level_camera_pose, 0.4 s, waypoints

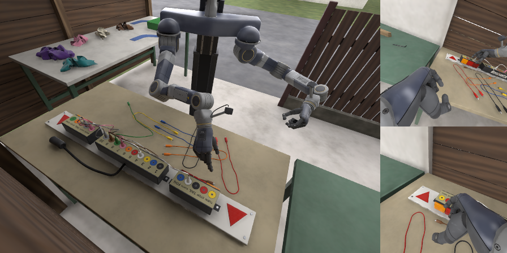R 129 576 408, 42 89 -16, -36 1 -93, 49, tips 15 3 124, 15 91 125, 6 44 74, -9 40 66, -21 39 59. L 495 562 637, -82 57 2, 2 0 100, 11, tips 17 -28 106, 17 -66 108, 7 -44 74, -10 -40 66, -21 -39 60. Base. Camera 1482, 4 70 72, 100 -6 0
R532644352542589484464501407049t500500500i500500500m500500500r500500500l500500500 L624641409418557502502500600011t500500500i500500500m500500500r500500500l500500500 B500500500

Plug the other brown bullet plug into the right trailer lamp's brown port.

R533668351548588496463516409049i500500501m499500500
